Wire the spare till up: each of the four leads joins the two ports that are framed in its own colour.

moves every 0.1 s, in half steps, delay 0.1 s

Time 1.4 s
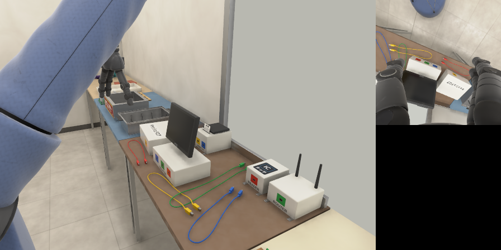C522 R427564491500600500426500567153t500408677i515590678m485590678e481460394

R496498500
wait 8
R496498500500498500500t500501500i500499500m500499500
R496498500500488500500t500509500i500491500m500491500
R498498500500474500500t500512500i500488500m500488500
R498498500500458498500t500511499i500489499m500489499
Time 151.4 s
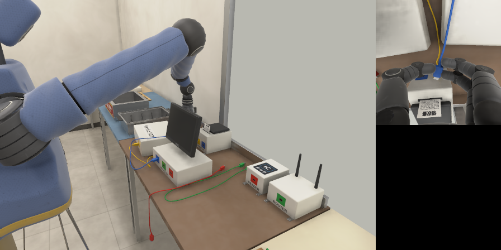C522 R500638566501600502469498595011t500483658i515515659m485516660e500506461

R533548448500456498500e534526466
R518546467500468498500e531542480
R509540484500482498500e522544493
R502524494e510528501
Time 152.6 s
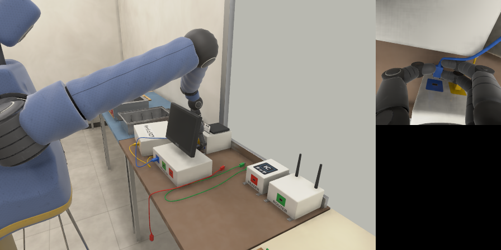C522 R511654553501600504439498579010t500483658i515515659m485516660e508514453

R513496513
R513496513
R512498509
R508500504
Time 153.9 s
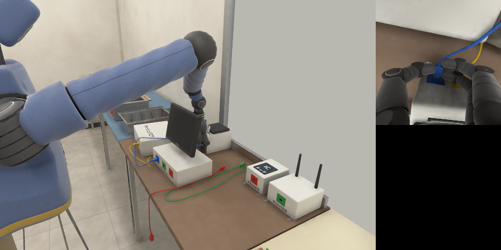C522 R515654555501600504439498579010t500483658i515515659m485517660e508515455

hold
R502496502500508500500t500515492i500489495m500487494
R504496504500514500500t500522485i500482490m500480489
R506496504500510500500t500524483i500480489m500478488
R508496504t500525483m500477487
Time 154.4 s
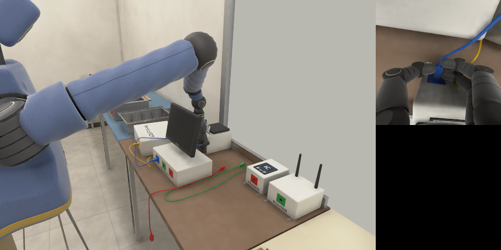C522 R515654555501600504443498582009t500484658i515514659m485517660e508516455

R508496506t500525482
R510496507
R512496509i500481489m500476486
R514498509
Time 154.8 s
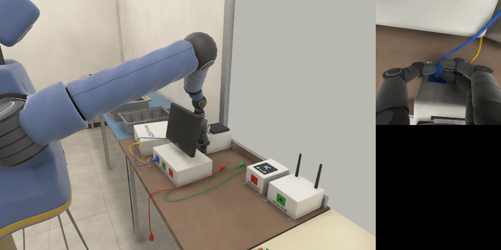C522 R516654556501600503444498583009t500484658i515512658m485517660e508516455

R514498509
R514498509
hold
hold
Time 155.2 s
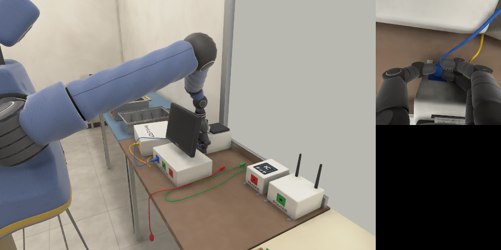C522 R517654556501600503444498583009t500484658i515512658m485517660e508517455

hold
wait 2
R504498504e496500508
R498500502
R494500502
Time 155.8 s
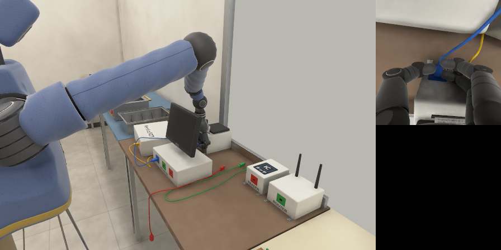C522 R517654556502600504445498583009t500484658i515512658m485517660e508516455

R494500500
hold
hold
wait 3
Rt500523484i500484491m500479488
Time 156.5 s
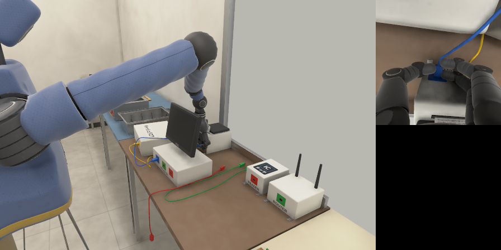C522 R517654556502600504445498583009t500484658i515512658m485517660e508516455

Rt500512492i500493496m500489494
Rt500499498i500505500m500500498
Rt500493501i500509502m500505500
Rt500493501i500510502m500505500
Rt500494501m500505501
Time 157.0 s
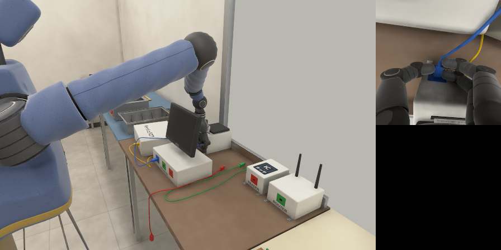C522 R516654556501600504444498583016t500480658i515518659m485518660e508516455

Rt500498500i500502501m500505501
R496498502
Rt500501500i500499500
R496498502m500504501
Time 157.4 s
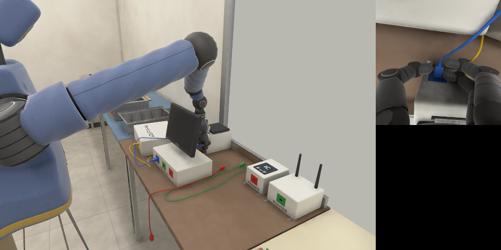C522 R516654556501600504444498583022t500477659i515522661m485520660e508516455

hold
Rm500505501
hold
R496492502t500502499i500498499m500501500
R494480502t500506497i500494498m500496499
R494468498t500511494i500490495m500490496
R496462494t500514493i500488495m500487495
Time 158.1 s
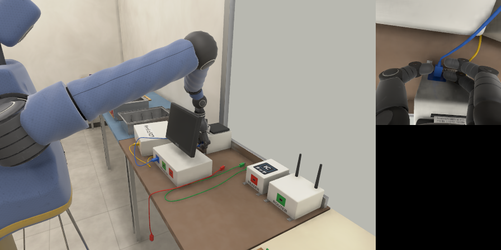C522 R516652556501600504444498583019t500479658i515520660m485521659e508515454

R499462488500498500500t500496503i500503502m500502502
R499464482500496500500
R504466470498494500500e501474478
R508464458498492500500e504470468
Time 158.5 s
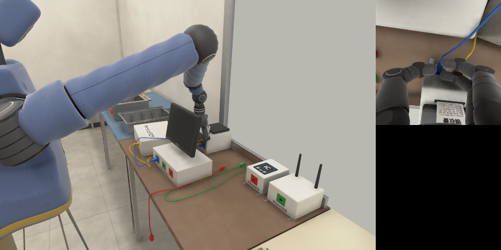C522 R516646554501600504444498583007t500485656i515514658m485515658e508510451

R515468445498490500500e510472454
R526478429498488500500e517480445
R538488418498486502500e532504430
R551500409496488502500e540520420
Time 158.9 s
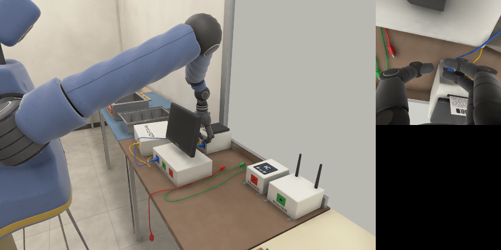C522 R520639542502600503437499578018t500479659i515519660m485520660e510503440

R563510403496490502500e540528420
R569520402496490500500e543540416
R561536409496490500500e538546428
R546552424496490500500e535558442
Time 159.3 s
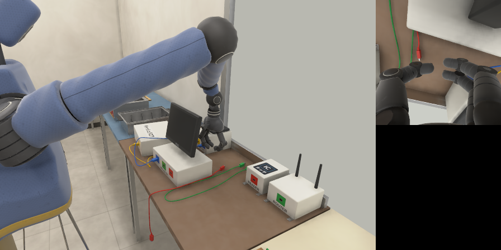C522 R533641522500600502431499572018t500479659i515519660m485520660e518507421

R527560449498492500500e532570462
R511558475
R502540494
hold
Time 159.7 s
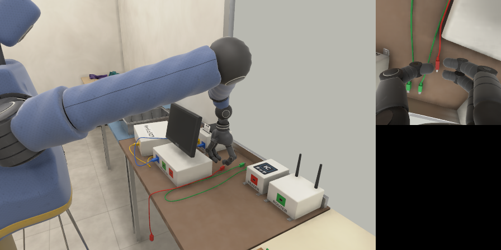C522 R540652510500600501427499568018t500479659i515519660m485520660e525519412

R496500502
hold
hold
hold
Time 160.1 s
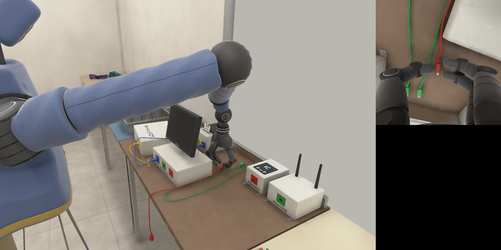C522 R540656510500600500427500568018t500479659i515519660m485520660e525521412

hold
hold
R506504508500498500500
R511514515
R507522512498498498500
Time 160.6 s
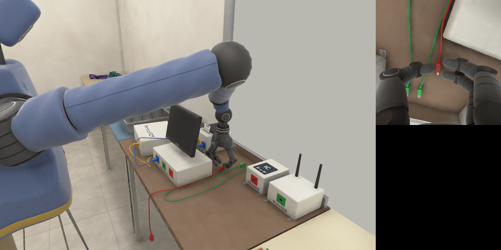C522 R541656510500600501427500568018t500479659i515519660m485520660e525521413

R502522506
R498512502
R496502500502500500500
hold
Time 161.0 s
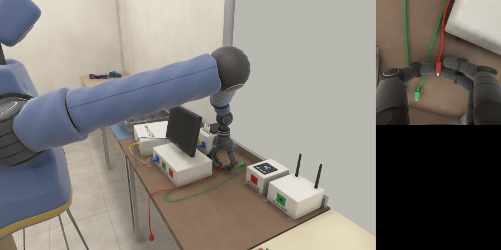C522 R542661512501600500426501567018t500479659i515519660m485520660e525524416

Rt500505500i500496500m500496500
Rt500506500i500495500m500495500
Ri500495500m500495500
Rt500504500i500495500m500495500
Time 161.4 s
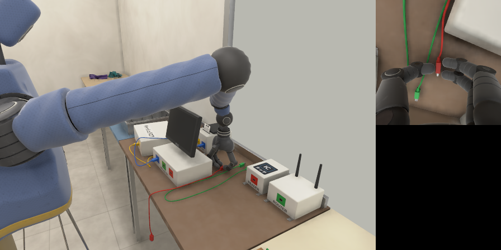C522 R542661512500600500426500567012t500483659i515517660m485517660e526524415

Rt500498500i500495500m500495500
Rt500499499i500499499m500499499
R498498500t500502498i500499499m500499499
Rt500505497i500499498m500499498
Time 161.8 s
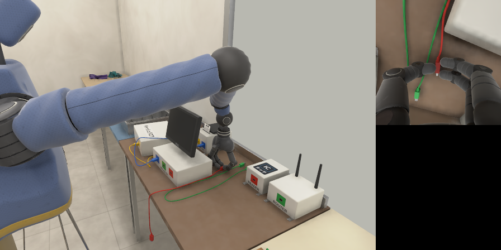C522 R542661512500600500426500567008t500483659i515513661m485513660e526524415

R500498504i500498498
R503496516t500505498i500496498m500497498
R504496532500502500500m500497499
R506496540500504500500
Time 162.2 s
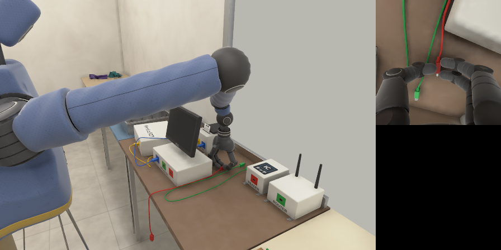C522 R542661512500600500426500567006t500485658i515513659m485513659e525525416

R508496538t500503499i500497499e492508544
R505498522t500501500i500499500m500499500
R499498510t500499500i500501500m500501500
Rt500498500i500503500m500503500
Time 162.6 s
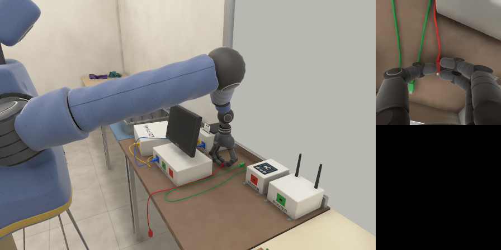C522 R544661520500600500427500569006t500485658i515513660m485513660e524525423

Rt500496500i500504500m500504500
Rt500495500i500505500m500505500
Ri500505500m500504500
hold
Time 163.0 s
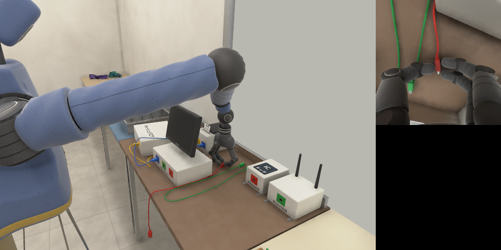C522 R545661520500600500427500569013t500481658i515516660m485517660e524525424

hold
hold
R498498500m500501500
R494504496498498500500
R490512491498494500500
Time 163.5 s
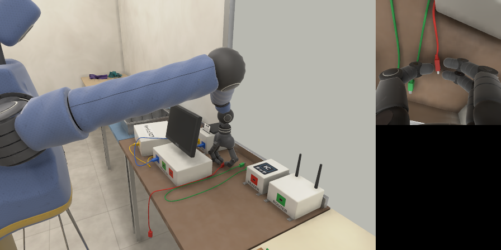C522 R544661520500600501427500569018t500479658i515520660m485519660e524525423

R492514494
R496512498
hold
Rm500500501
